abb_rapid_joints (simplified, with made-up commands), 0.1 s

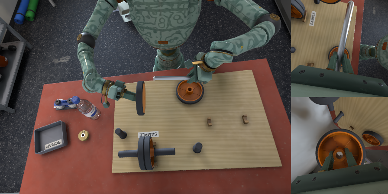R joints 74 28 -62 67 -68 64 -138, 595 -30 234, 13 95 -27, -59 -14 -80, 34. L joints 85 48 -66 98 138 -107 3, 471 177 219, 1 -45 -89, -99 -13 6, 17. Torso joints 456. Base. Camera 876 172 937, -37 -22 -90, -17 97 -17
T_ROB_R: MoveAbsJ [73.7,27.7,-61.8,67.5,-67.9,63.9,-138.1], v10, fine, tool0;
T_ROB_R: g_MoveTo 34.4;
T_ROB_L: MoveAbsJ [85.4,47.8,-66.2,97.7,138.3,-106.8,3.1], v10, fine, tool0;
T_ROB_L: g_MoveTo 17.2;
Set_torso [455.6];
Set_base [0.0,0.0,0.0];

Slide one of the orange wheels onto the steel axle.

T_ROB_R: MoveAbsJ [73.4,28.3,-61.7,68.9,-68.0,63.2,-137.3], v60, fine, tool0;
T_ROB_R: g_MoveTo 24.6;
T_ROB_L: MoveAbsJ [85.4,47.8,-66.1,97.8,138.4,-106.7,3.1], v10, fine, tool0;
T_ROB_L: g_MoveTo 0.0;
